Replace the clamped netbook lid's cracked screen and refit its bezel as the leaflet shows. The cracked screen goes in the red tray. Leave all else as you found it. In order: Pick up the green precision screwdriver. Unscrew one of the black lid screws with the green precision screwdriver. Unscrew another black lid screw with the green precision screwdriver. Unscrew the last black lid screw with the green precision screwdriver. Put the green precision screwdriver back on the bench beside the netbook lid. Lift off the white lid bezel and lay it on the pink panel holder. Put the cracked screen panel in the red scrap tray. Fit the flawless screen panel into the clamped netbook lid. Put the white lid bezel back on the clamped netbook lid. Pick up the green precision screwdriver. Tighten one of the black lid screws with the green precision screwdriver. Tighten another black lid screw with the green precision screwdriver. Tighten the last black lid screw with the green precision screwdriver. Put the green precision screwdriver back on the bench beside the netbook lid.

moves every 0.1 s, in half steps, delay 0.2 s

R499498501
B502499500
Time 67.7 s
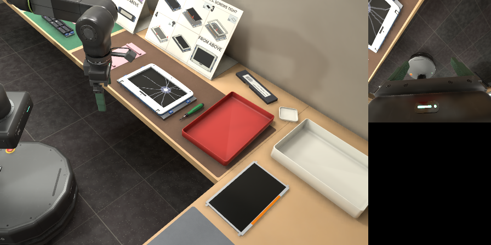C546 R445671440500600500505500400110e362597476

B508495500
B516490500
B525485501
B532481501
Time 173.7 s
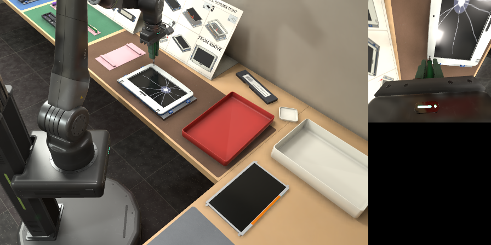C546 R474705541502600500463500407017e428596477

R500510500500380500500
R500510500500382500500
R499510499500382500500
R499510499500380500500
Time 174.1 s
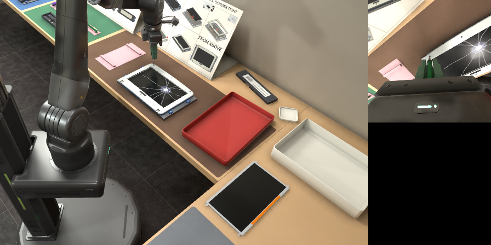C546 R474705541501600501549500413017e428596477

R499510499500380500500
R499510499500382500500
R499510499500382500500
R499510499500382500500
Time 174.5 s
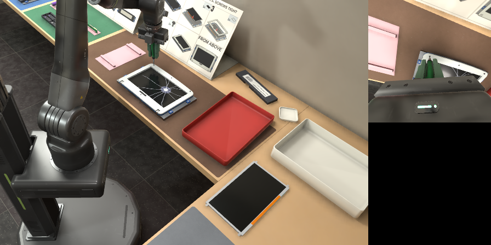C546 R474705541500600501599500485017e428596477

R499510499500380500500
R499510499500380500500
R499510499501382501500
R500510497501382501500
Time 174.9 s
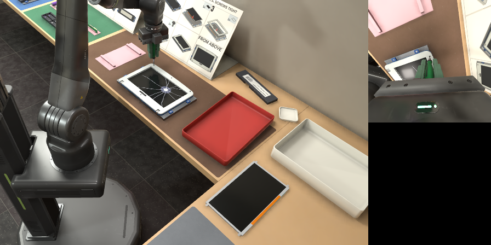C546 R474705541499600501574500568017e428597477

R499510499501380499500
R499510499501380499500
R500510497500382500500
R501510499500382500500
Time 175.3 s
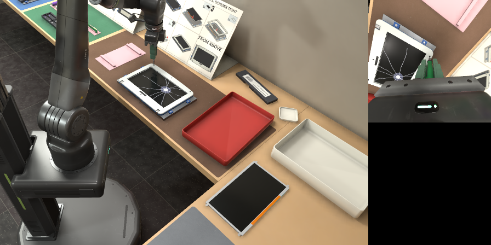C546 R473705541499600500493500600017e428597477

R501510499500388500500
R500510500500430500500
hold
R499510499500494500500
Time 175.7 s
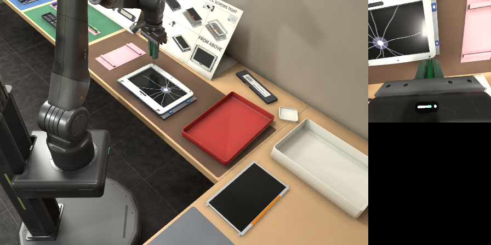C546 R474704541499600499423500563017e429597478

hold
hold
R499502499501504501500
R499496499501518501500
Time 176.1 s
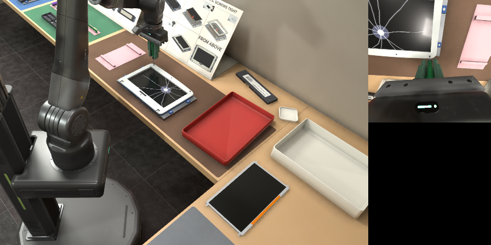C546 R474704541500600499420501560017e428597478

R499494499500556500500
R501494499500594500500
R499496499500610500500
R499498499500612500500
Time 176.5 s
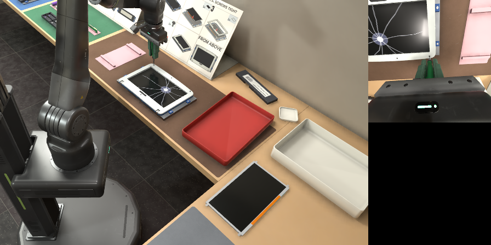C546 R474704541499600499442500581017e428596477

R499500499500612500500
R500500500500614500500
R500498500500614500500
R500498500500614500500
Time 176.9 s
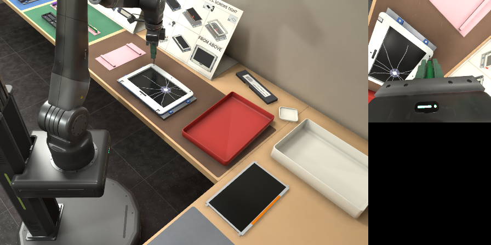C546 R473704541499600500525500597017e428596477

R500498497500614500500
R500500497500612500500
R500500500500612500500
R500500500500614500500
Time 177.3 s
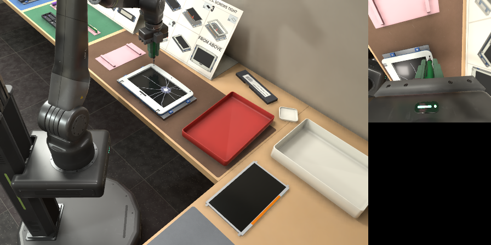C546 R474704541500600501591500543017e428596476

R501498499501614501500
R500498497501614501500
R500498497500614500500
R500500497500614500500
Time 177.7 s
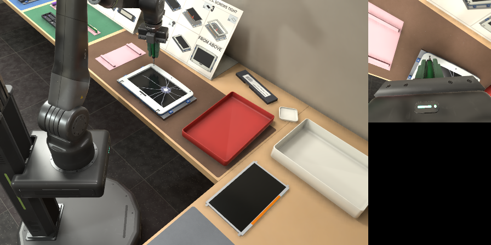C546 R474704541500600501591500458017e428596476

R500500497500614500500
R500498497500614500500
R500498497500612500500
R500498497500612500500
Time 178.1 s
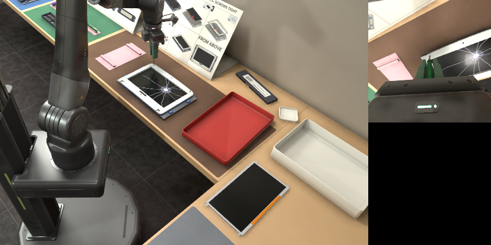C546 R474704541501600500525500403017e428596477

R500500497500614500500
R499500499500614500500
R499498499501614499500
R500498497501614499500
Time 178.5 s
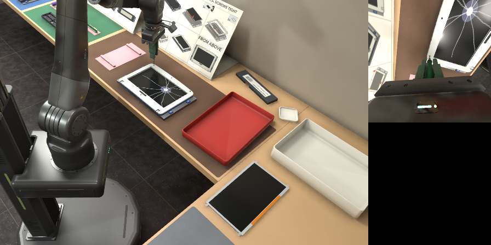C546 R474704541501600499442500419017e428596477

R500498497500614500500
R499500499500606500500
R499508499500572500500
R500514497500536500500
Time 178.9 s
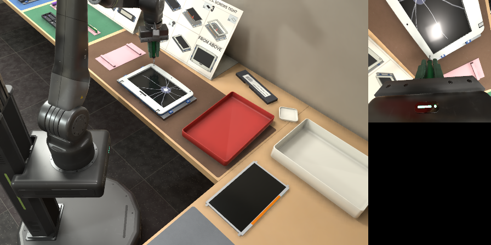C546 R474704541500600499400500492017e428597477

R500510497
R500510497500502500500
hold
hold
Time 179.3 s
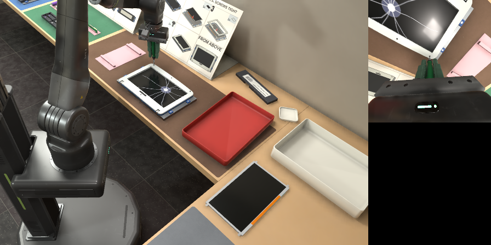C546 R474704541500600499402500518017e429597478

R500510497500450500500
R501510499500400500500
R501510499500384500500
R500510500500382500500
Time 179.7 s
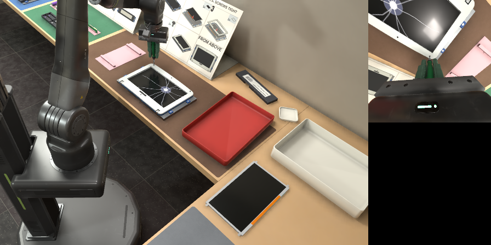C546 R474704541500600499400500492017e428597478

R500510500500380500500
R500510500500380500500
R500510500500382500500
R500510500501382499500
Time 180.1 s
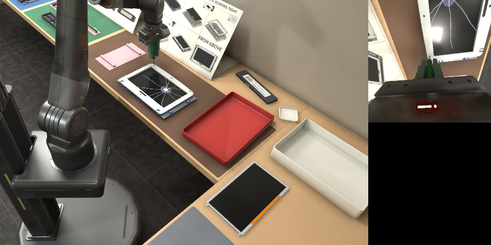C546 R474704541501600499444500417017e428597477

R500510500501382499500
R500510500500380500500
R500510500500380500500
R500510500500382500500
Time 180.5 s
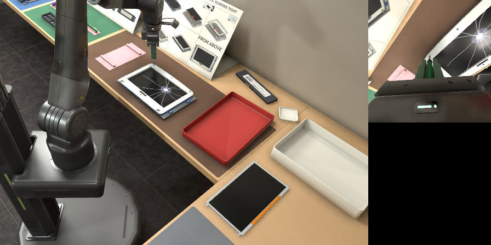C546 R474704541502600501529500404017e428596477

R500510500501382499500
R500510500501382499500
R500510500500380500500
R499510499500380500500
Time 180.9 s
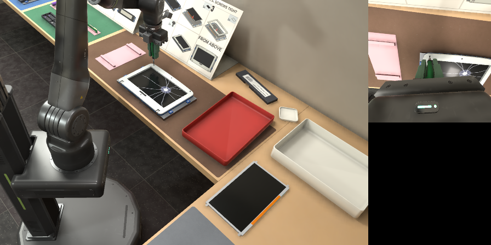C546 R474704541501600501593500463017e428596477

R499510499500382500500
R499510499501382499500
R499510499500382500500
R500510497500382500500
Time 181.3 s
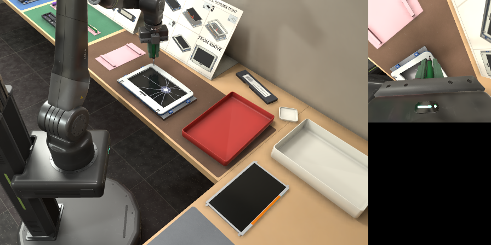C546 R474704541500600501592500539017e428596477

R500510497500380500500
R500510497500380500500
R500510497500382500500
R500510497500382500500
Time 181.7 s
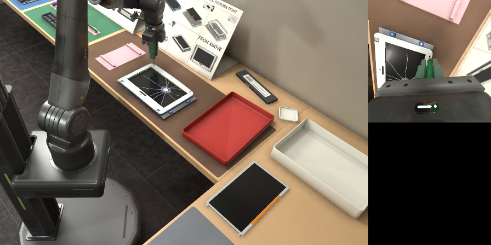C546 R474704541499600500515500599017e429597477

R501510499500382500500
R501510499500390500500
R499510499500430500500
R499510499500474500500
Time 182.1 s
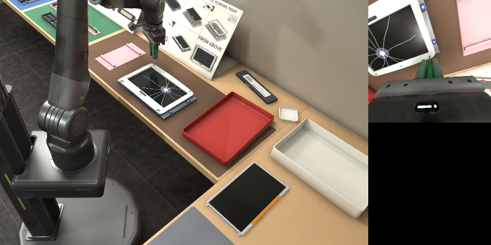C546 R474704541499600499441500581017e429597478

hold
hold
R499502499501504501500
R499496499501518501500
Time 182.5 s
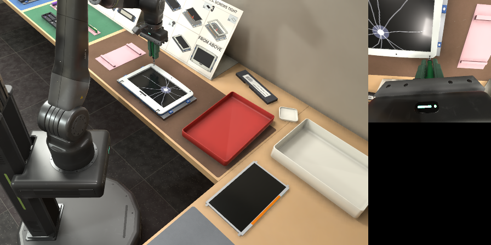C546 R474704541500600499420500560017e429597478

R499494499500556500500
R499494499500594500500
R499496499500610500500
R500498497500612500500
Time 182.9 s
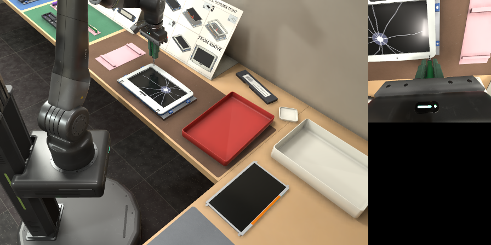C546 R474704541499600499442500582017e428596477

R499500499500612500500
R499500499500614500500
R500498500500614500500
R500498500500614500500
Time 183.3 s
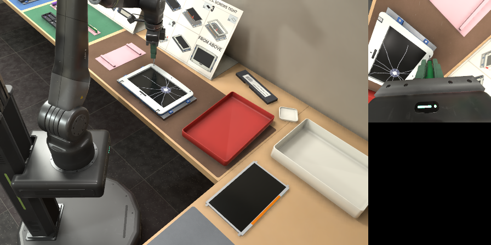C546 R473704541499600500514500599017e428596477

R500498500501614501500
R500500497501612501500
R500500497500612500500
R501498499500614500500
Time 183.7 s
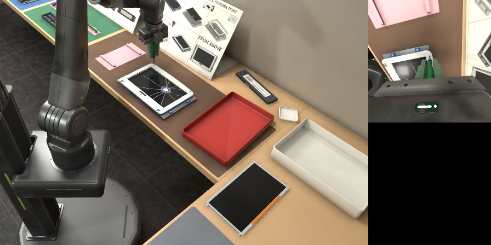C546 R474704541499600502591500542017e428596476

R500498500500614500500
R500500497500614500500
R500500497500614500500
R500498497501614501500
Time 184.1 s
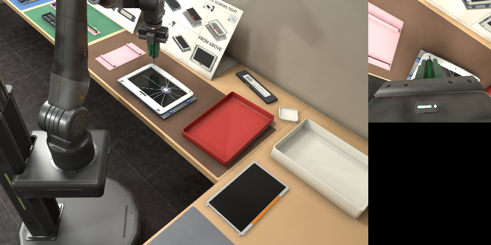C546 R474704541501600501591500458017e428596476

R500498497501614501500
R500498497500614500500
R500500497500612500500
R500500497500612500500
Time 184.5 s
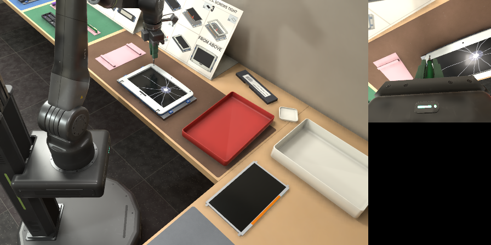C546 R474704541501600501535500406017e428596476

R500498497500614500500
R501498499500614500500
R499498499500614500500
R499500499500614500500
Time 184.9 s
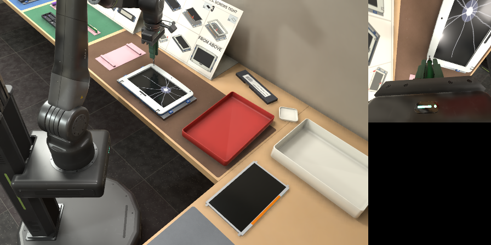C546 R474704541501600499442500419017e428596477

R499500499501614499500
R499500496501606499500
R499506496500572500500
R499512499500536500500
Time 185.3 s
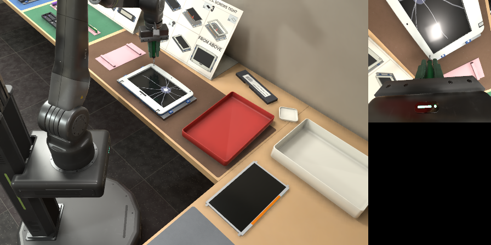C546 R474704541500600499400500493017e428596477

R500510500
hold
R500510500501500501500
hold
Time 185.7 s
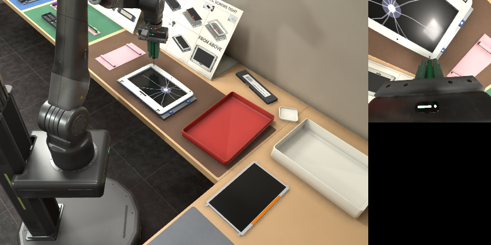C546 R474704541500600498402501518017e428597478

hold
R500510500500450500500
R500510500500400500500
R500510500500382500500
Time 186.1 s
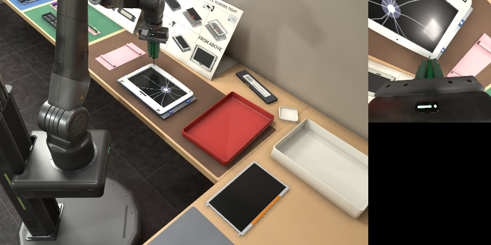C546 R474704541500600498401500513017e429597478

R500510500501382501500
R500510500501382501500
R500510500500380500500
R500510500500380500500
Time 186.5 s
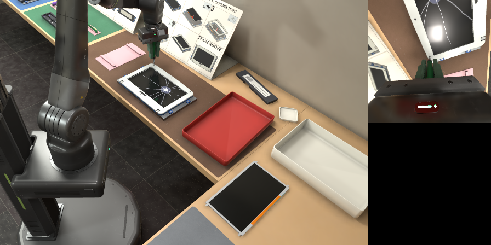C546 R474704541501600499419500441017e428597478

R499510499500382500500
R499510499500382500500
R499510499499382501500
R499510499499382501500
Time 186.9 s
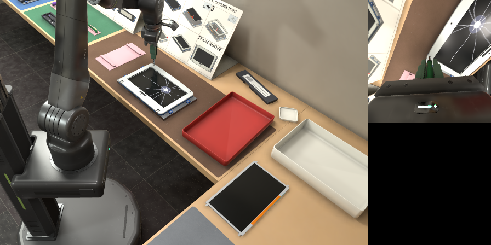C546 R474704541502600501507500400017e428596477

R499510499500382500500
R499510499500382500500
R497510497500380500500
R497510497500380500500
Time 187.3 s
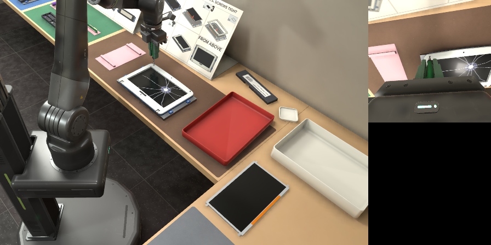C546 R474704541501600502575500434017e428596477

R497510497499382499500
R500510497499382499500
R500510497499382499500
R500510497500382500500
